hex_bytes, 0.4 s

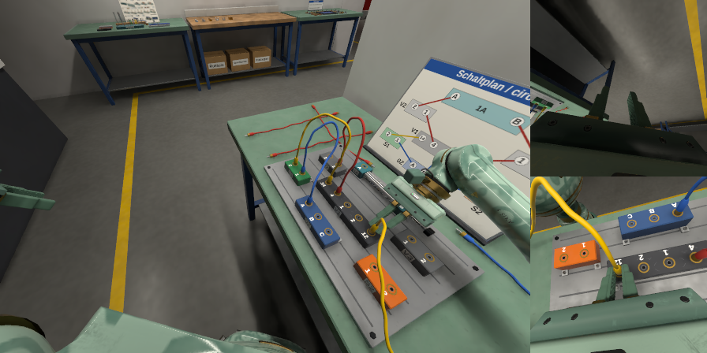R 280 431 230, -60 76 -26, -40 0 92, 12. L -466 322 230, 20 90 39, -89 1 46, 34. Base. Head 12 47. Camera 502, 0 73 68, 100 0 0

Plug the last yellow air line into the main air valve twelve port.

7AD803873800800800FFF800800800800800800B16800800800800800
